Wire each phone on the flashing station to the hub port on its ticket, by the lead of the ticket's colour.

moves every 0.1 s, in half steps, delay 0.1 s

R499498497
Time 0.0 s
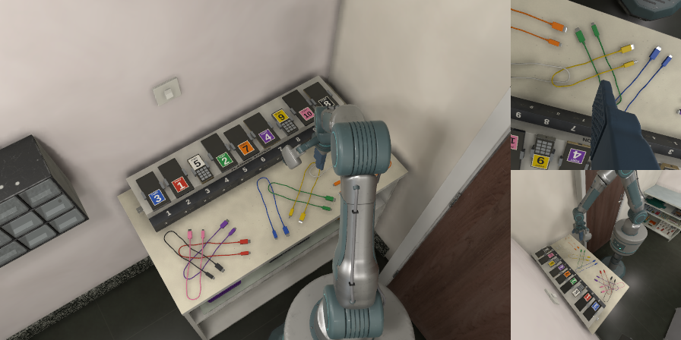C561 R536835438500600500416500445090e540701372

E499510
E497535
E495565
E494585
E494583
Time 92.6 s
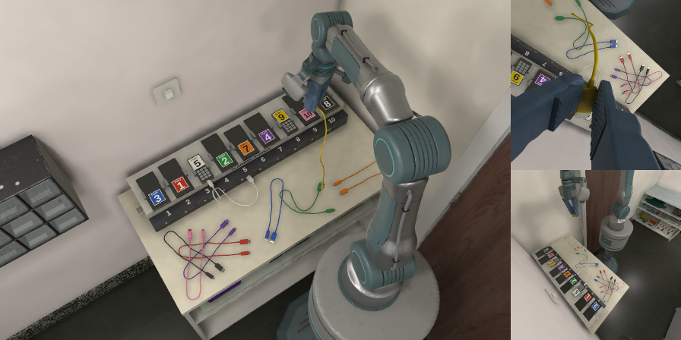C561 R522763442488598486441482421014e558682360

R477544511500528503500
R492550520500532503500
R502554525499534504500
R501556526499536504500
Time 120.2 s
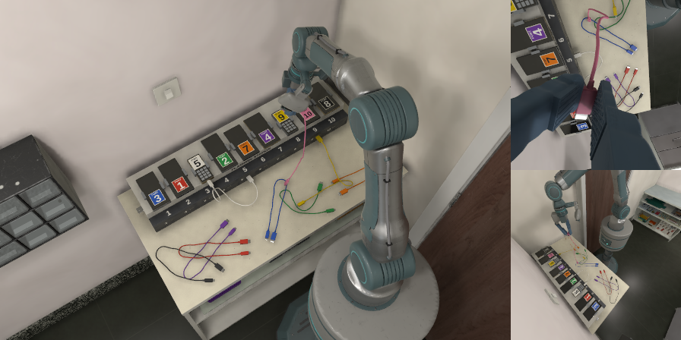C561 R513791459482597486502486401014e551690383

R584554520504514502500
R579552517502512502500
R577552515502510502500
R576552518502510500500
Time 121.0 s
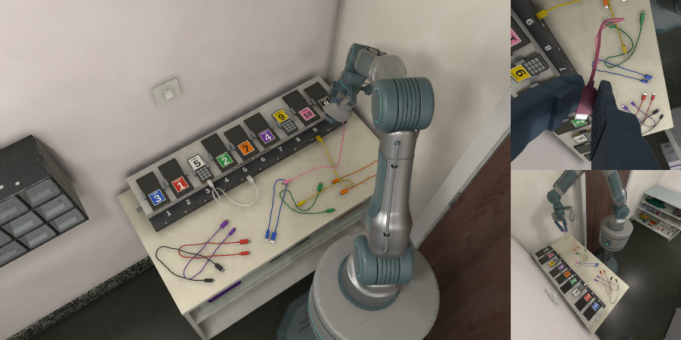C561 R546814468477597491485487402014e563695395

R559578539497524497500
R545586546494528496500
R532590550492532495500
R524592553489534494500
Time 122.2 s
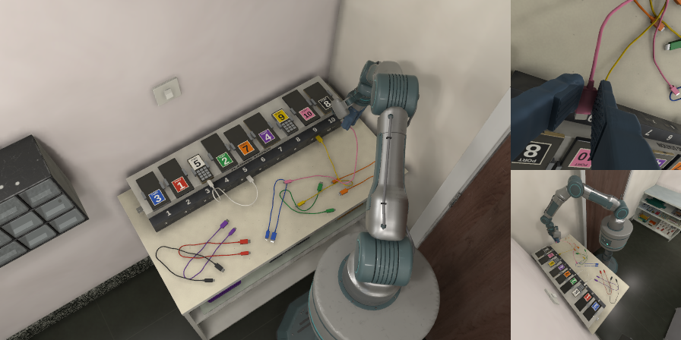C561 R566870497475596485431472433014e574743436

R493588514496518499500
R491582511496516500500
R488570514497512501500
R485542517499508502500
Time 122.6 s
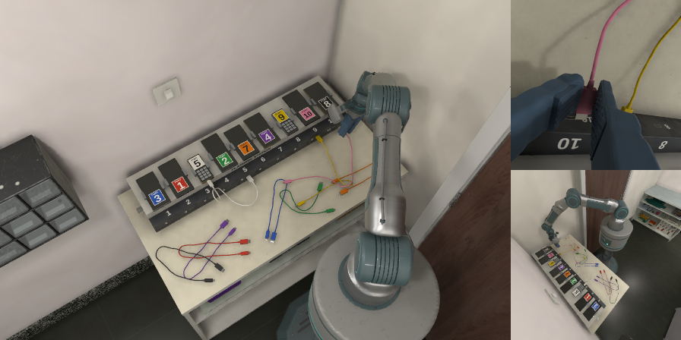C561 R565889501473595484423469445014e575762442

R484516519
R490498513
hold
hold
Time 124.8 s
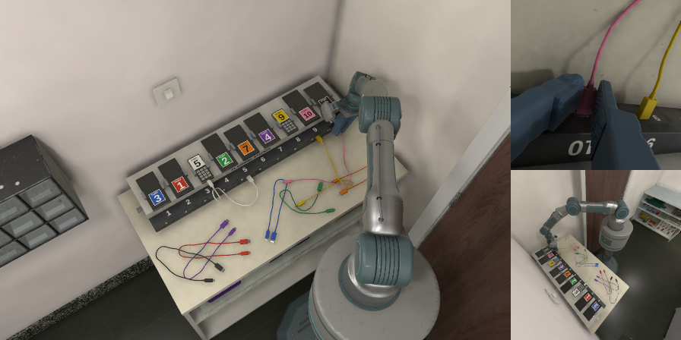C561 R560895507473595482420467449014e572774444

R484498521504500500500
R486498516505500498500
hold
R488498516
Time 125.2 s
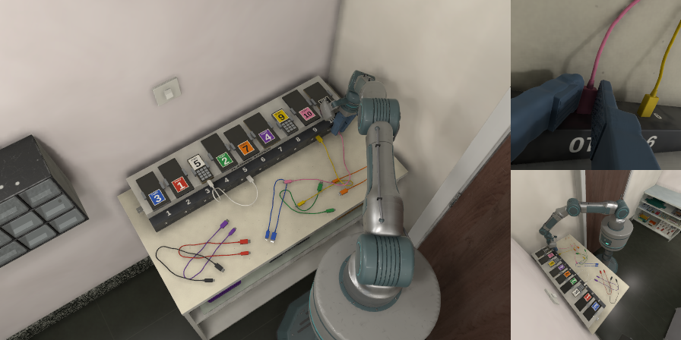C561 R560895507474595483420469449014e571776444

R491500515
R494500508
R497498501
R499498497504500500500
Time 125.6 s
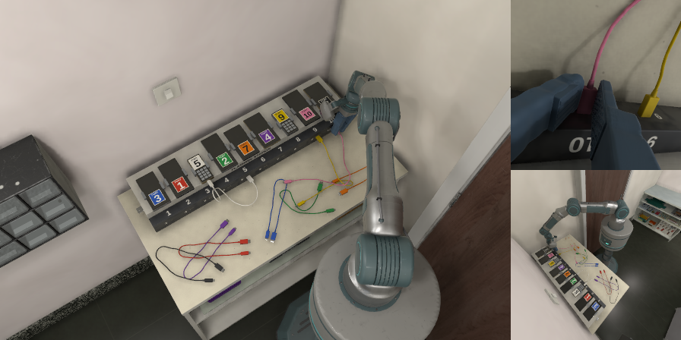C561 R560895507474595483420469449014e571775444

R500498496
hold
hold
R500498496500500500510
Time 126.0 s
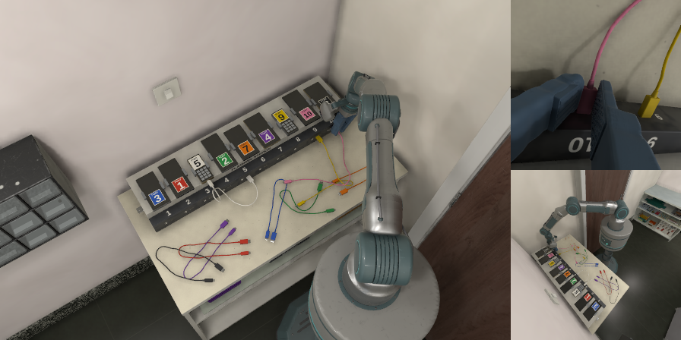C561 R560895507474595484420470448014e571772444

R500498496500500500507
hold
R500498496
hold
R500496496
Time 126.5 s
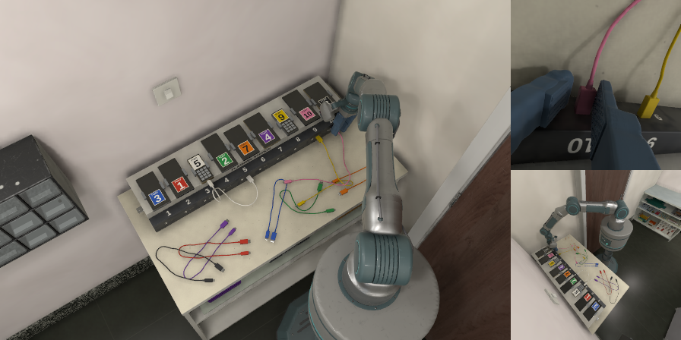C561 R560895507474595484420470448024e571772444

R500494496
R503482499502498501500
R504468497503494499500
R494452480505484498500
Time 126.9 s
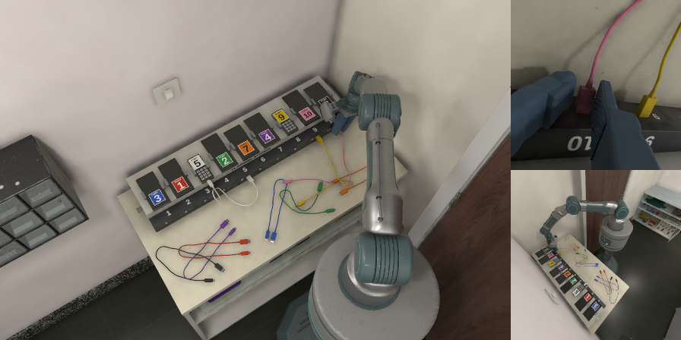C561 R560894507474595485421470447021e572771443

R480444455507474499495
R461450429507466499500
R449464412508464498500
R439474403508462499500
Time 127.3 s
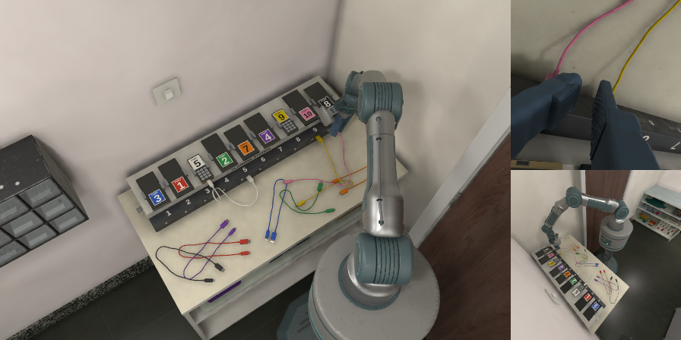C561 R555884497477596485432474432016e568755440

R440476401510462500500
R442476402509462503500
R442476404508464503500
R446476413507466502500
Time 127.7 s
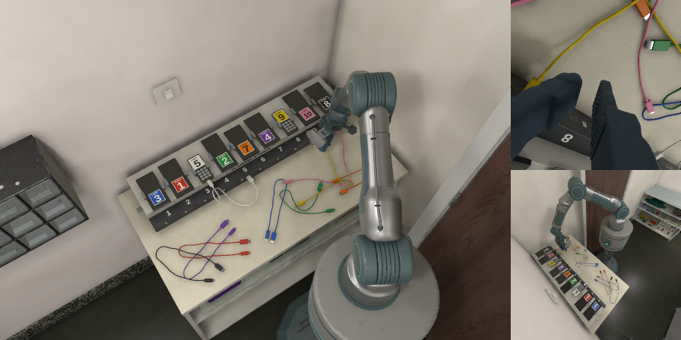C561 R543880478481597487453479414016e560738434

R454480423506472501500
R466484444504480502500
R478490464502486504500
R490494483
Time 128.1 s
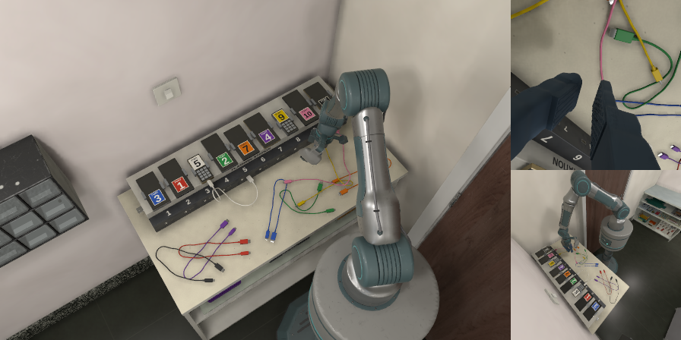C561 R534876464482598488470483406016e552728428

hold
hold
hold
R492504497504494514500
R485512495505490528500
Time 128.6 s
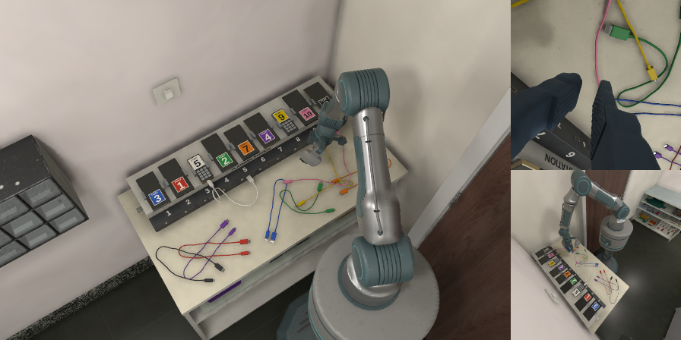C561 R534876463482597487472482406016e552727427

R478522494507484545500
R473524496509480555500
R469526497509478563500
R470524498509478567500
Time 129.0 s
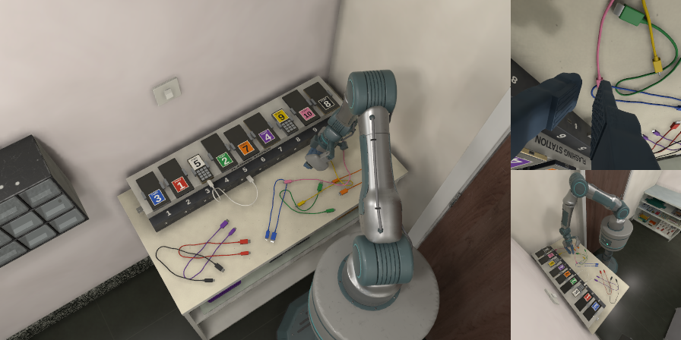C561 R529880462457590488487481403016e559734432

R469524496506478568500
R472524492504476564500
R478520491501480552500
R484512493500486539500
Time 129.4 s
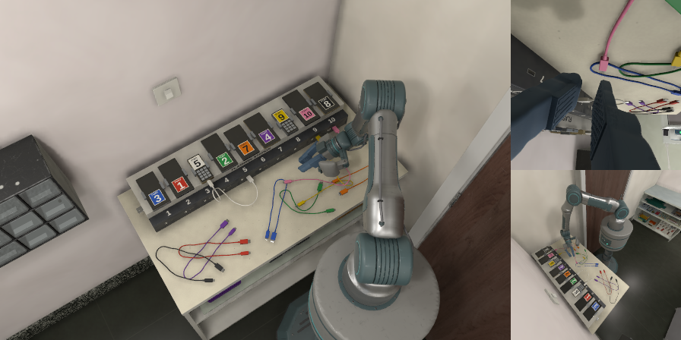C561 R523886462424563481512484402016e570755440

R490504494500492522500
R497500495501498509500
hold
hold
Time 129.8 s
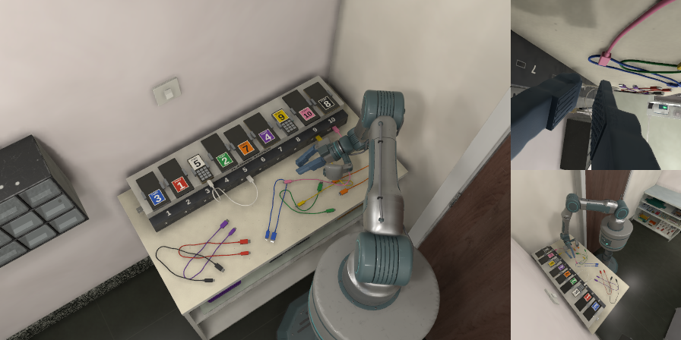C561 R521888461416548475521487403016e573767443

R489502493
R479508486
R464516475500498500500
R458522470
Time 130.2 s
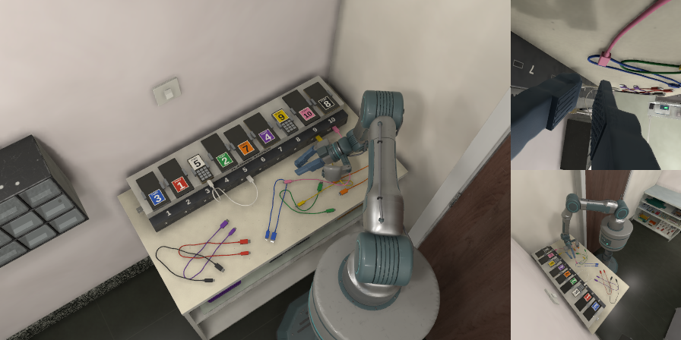C561 R519889460415548476521487403016e572768443

R462528472
R474530480
R490528490
R497522497
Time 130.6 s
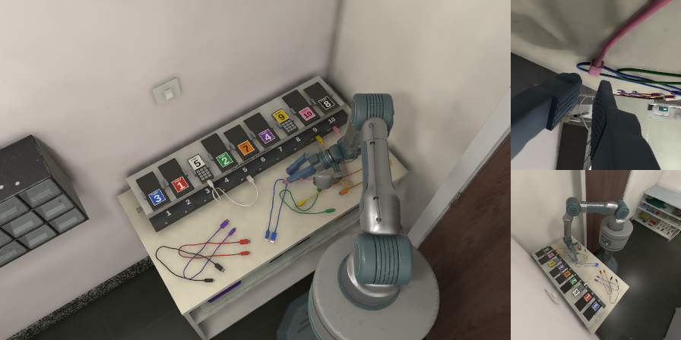C561 R512894455416547475522487403016e566772444

R500512500
R499506498
R499502498
hold
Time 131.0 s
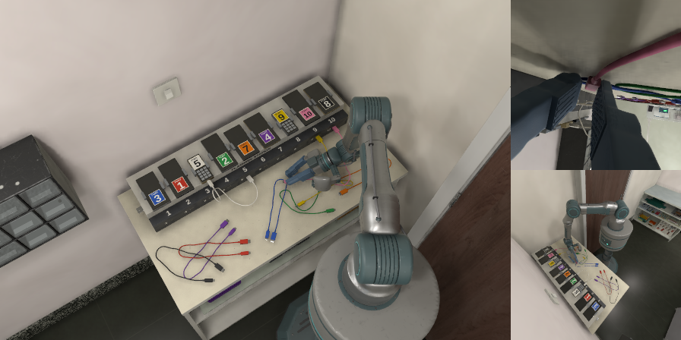C561 R512898455416547475522487403016e566775444

hold
R500498497500500500484
hold
hold
